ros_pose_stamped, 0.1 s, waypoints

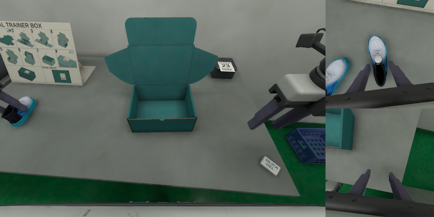R 334 -290 176, 9 0 -100, 0 -100 0, 60. L 481 646 54, 17 5 -98, 25 -97 -1, 62. Base. Head 0 52. Camera 145 0 484, 62 0 -78, 0 -100 0
right_pose: {position: {x: 0.3337, y: -0.2903, z: 0.1756}, orientation: {x: -0.999, y: 0.001, z: -0.046, w: 0.000}}
right_gripper: {position: 0.0605}
left_pose: {position: {x: 0.4815, y: 0.6456, z: 0.0537}, orientation: {x: -0.988, y: -0.124, z: -0.086, w: 0.017}}
left_gripper: {position: 0.0615}
base: {forward: 0.0000, left: 0.0000, turn_left: 0.000}
head: {pan: 0.001, tilt: 0.901}

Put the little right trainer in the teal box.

right_pose: {position: {x: 0.3343, y: -0.2899, z: 0.1763}, orientation: {x: -0.999, y: -0.001, z: -0.051, w: 0.002}}
left_pose: {position: {x: 0.4814, y: 0.6463, z: 0.0541}, orientation: {x: -0.988, y: -0.127, z: -0.086, w: 0.016}}
left_gripper: {position: 0.0555}
base: {forward: -0.0001, left: 0.0000, turn_left: 0.000}
head: {pan: 0.007, tilt: 0.900}
